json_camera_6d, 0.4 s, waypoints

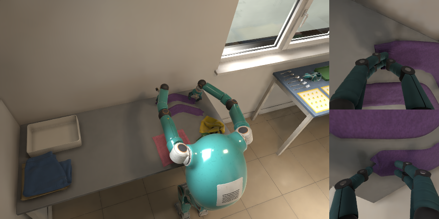R 263 -96 2114, -20 50 84, -95 -32 -3, 48, tips 0 -34 145, 12 31 148, -12 31 148. L -40 -70 2064, -16 44 88, 79 -48 38, 0, tips 0 2 145, 12 2 146, -12 -6 147. Base. Camera 1567, 7 -65 -76
{"right": {"position": [0.263, -0.096, 2.114], "rotation": [-0.255, 0.805, -0.536, -0.947, -0.320, -0.030], "gripper": 0.048, "thumb": [0.000, -0.034, 0.145], "index": [0.012, 0.031, 0.148], "middle": [-0.012, 0.031, 0.148]}, "left": {"position": [-0.040, -0.070, 2.064], "rotation": [-0.589, -0.762, 0.267, 0.791, -0.478, 0.381], "gripper": 0.000, "thumb": [0.000, 0.002, 0.145], "index": [0.012, 0.002, 0.146], "middle": [-0.012, -0.006, 0.147]}, "base": [0.000, 0.000, 0.000]}

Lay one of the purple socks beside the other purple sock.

{"right": {"position": [0.261, -0.097, 2.114], "rotation": [-0.255, 0.798, -0.546, -0.954, -0.301, 0.006], "gripper": 0.054, "thumb": [0.000, -0.036, 0.145], "index": [0.012, 0.036, 0.147], "middle": [-0.012, 0.036, 0.147]}, "left": {"position": [-0.040, -0.070, 2.064], "rotation": [-0.590, -0.762, 0.268, 0.791, -0.478, 0.381], "gripper": 0.000, "thumb": [0.000, -0.012, 0.138], "index": [0.012, 0.010, 0.141], "middle": [-0.012, 0.006, 0.142]}, "base": [0.000, 0.000, 0.000]}
